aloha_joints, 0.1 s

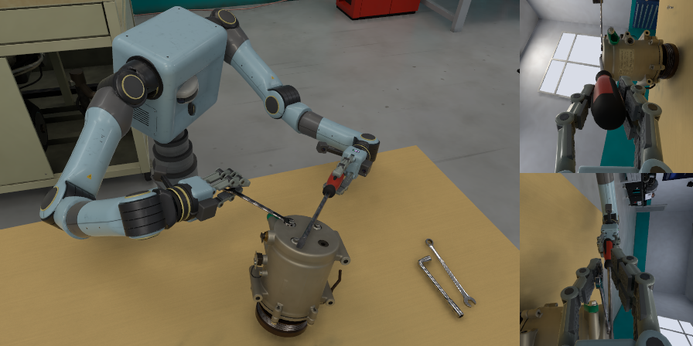R joints 45 66 87 132 -89 37, 512 -386 233, 26 91 -31, 13 28 95, 13. L joints 72 -20 33 92 -75 4, 662 -199 159, -5 -97 22, -6 -22 -97, 30. Torso joints 201. Camera 851 -938 824, -35 67 -65, 88 47 1
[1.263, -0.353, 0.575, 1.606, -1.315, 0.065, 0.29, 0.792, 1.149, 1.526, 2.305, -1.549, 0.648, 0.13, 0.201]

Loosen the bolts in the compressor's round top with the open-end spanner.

[1.264, -0.353, 0.577, 1.598, -1.314, 0.072, 0.01, 0.808, 1.155, 1.494, 2.310, -1.577, 0.639, 0.13, 0.201]
